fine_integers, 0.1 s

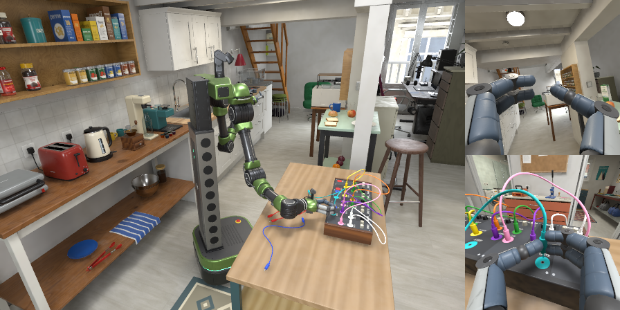R 348 -770 104, 88 -47 -7, -46 -88 12, 2, tips 0 -8 126, 12 11 131, -12 11 131. L 497 473 450, 69 52 51, 69 -69 -22, 21, tips 0 20 130, 12 -18 131, -12 -18 131. Base. Camera -446 -1693 877, 28 88 -39, 95 -32 -5
34840,-77044,10412,20001,-3738,18188,187,0,-787,12637,1151,1124,13065,-1152,1097,13081,49697,47348,44965,-12449,-2457,-19947,2092,0,1967,12955,1152,-1830,13074,-1151,-1841,13061,0,0,0

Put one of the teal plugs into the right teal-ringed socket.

34780,-77004,10371,19998,-3735,18272,0,0,537,11793,1152,-184,12247,-1152,-296,12263,49691,47356,44965,-12452,-2449,-19943,2077,0,1962,12961,1151,-1821,13081,-1151,-1892,13084,10,12,2
